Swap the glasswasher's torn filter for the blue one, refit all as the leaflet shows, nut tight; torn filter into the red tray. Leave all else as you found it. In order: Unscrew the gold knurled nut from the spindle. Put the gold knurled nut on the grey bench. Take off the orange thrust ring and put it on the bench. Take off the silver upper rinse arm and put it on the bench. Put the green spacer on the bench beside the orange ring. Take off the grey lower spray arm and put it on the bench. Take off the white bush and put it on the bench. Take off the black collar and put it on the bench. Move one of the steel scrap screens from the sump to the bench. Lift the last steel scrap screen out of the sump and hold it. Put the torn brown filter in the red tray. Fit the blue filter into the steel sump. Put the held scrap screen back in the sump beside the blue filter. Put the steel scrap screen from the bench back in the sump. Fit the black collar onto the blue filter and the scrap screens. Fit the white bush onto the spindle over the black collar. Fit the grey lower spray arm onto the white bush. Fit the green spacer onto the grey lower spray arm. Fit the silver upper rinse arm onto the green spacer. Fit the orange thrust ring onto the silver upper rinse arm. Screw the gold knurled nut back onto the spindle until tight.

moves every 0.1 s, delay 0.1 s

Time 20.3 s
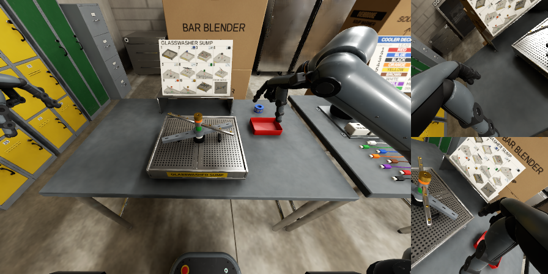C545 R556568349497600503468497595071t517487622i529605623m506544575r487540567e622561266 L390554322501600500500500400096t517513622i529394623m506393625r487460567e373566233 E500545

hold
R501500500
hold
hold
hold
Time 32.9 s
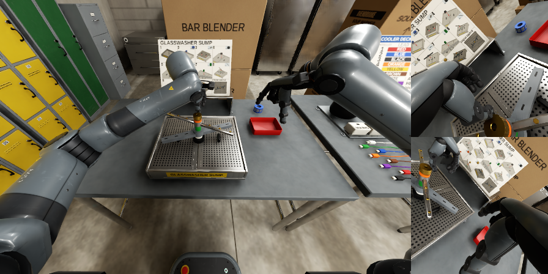C546 R558568348500600500468500595071t517487622i529605623m506544575r487540567e622560265 L494584377501600501476501403041t523475622i527418625m506418625r487459567e418569304 E500545

L494502483t492513501
R501500498 L504502482t495516501
R503500498 L512501485t498515500
L517499491t502511500
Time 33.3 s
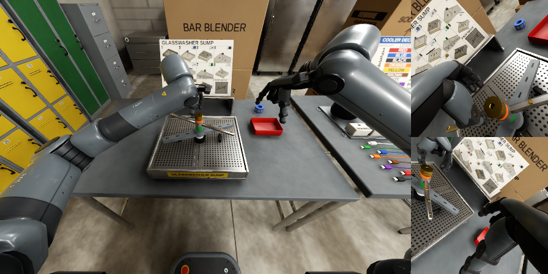C545 R558568348500600500468500595071t517487622i529605623m506544575r487540567e622560266 L493585371500600501476501403051t511486623i527418625m506418625r487459567e414570302 E500545

R502500500 L520499498t505506500
R502500500 L518499506t507501501
L514500513t508495501
L506500518t506490501
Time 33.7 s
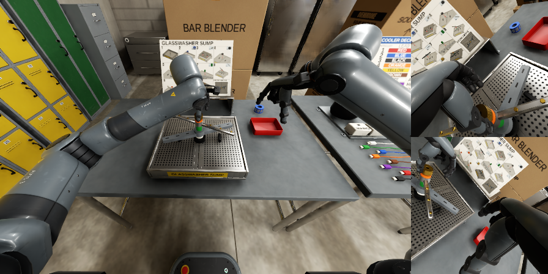C545 R558568348500600500468500595071t517487622i529605623m506544575r487540567e622560266 L499585371500600501476501403066t515501623i527418625m506418625r487459567e419570304 E500545

L497500519t503487501
R498501502 L487500516t499485500
L480500511t496486500
R496499501 L477501504t494489499
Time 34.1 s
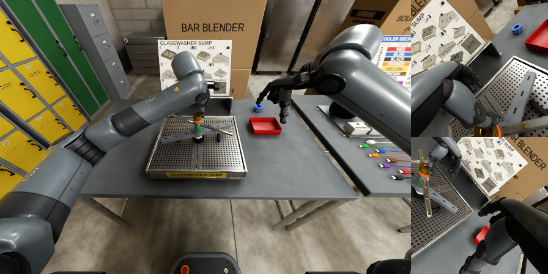C545 R558568348500600500468500595071t517487622i529605623m506544575r487540567e621560266 L498584377501600501476501403055t527489624i527418625m506418625r487459567e420569305 E500545

R496499501 L477501496t492498500
L484502488t490505500
L493502483t490511501
L500502484t492514501
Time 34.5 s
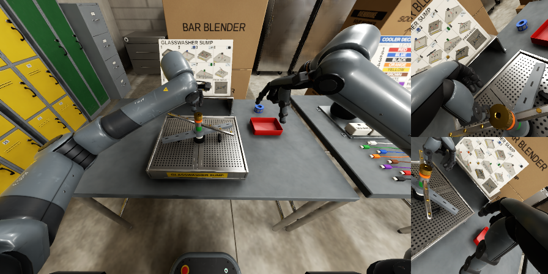C546 R558568348500600500468500595071t517487622i529605623m506544575r487540567e622560265 L492584374501600501476501403041t517476622i527418625m506418625r487459567e416570302 E500545

R502500498 L503501492t496514501
R503500499 L504500498t500510500
Lt502507500
R500500500 Lt504503500
